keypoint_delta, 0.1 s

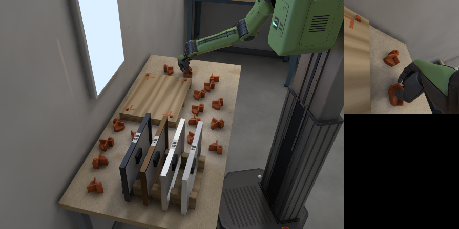R 74 936 1526, 21 97 13, -52 0 85, 20, tips 15 30 124, 23 64 125, 6 67 125, -10 40 66. Base. Camera 972, 0 64 77, 100 0 0

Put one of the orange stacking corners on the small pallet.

R500501500502500496497501504t500497501i500503500m500500501r500500501 B500500500
